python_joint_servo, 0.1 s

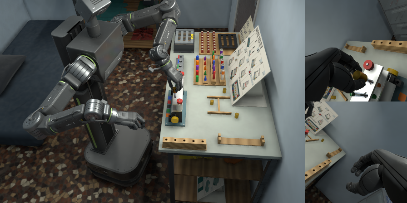R joints 140 105 -119 123 94 -56 -3, 440 -367 291, 31 14 -94, 85 40 34, 21, tips 13 22 105, 20 56 105, 6 57 105, -8 34 55, -18 32 50. L joints 112 19 -106 111 67 -68 86, 487 -38 221, 2 1 -100, -97 25 -1, 14, tips 13 -26 105, 20 -53 105, 6 -52 106, -8 -35 47, -18 -35 43. Torso joints 702. Base. Camera 831 -978 1190, -31 62 -72, 92 38 -7
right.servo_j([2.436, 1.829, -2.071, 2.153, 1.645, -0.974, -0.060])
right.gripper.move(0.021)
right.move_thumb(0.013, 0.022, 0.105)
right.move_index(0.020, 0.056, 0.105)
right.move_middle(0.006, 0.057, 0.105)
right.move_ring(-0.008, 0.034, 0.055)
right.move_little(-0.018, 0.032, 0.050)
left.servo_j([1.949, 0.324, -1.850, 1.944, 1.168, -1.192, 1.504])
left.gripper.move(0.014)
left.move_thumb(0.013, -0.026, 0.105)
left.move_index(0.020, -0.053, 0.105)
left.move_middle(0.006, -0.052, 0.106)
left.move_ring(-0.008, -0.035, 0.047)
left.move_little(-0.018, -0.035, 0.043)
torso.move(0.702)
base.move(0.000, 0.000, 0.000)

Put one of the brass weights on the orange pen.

right.gripper.move(0.022)
right.move_index(0.019, 0.056, 0.106)
right.move_middle(0.005, 0.057, 0.105)
right.move_ring(-0.008, 0.034, 0.056)
right.move_little(-0.018, 0.033, 0.049)
left.servo_j([1.940, 0.319, -1.854, 1.930, 1.162, -1.186, 1.498])
left.gripper.move(0.000)
left.move_thumb(0.014, -0.034, 0.102)
left.move_index(0.019, -0.050, 0.105)
left.move_middle(0.005, -0.048, 0.104)
left.move_ring(-0.008, -0.035, 0.048)
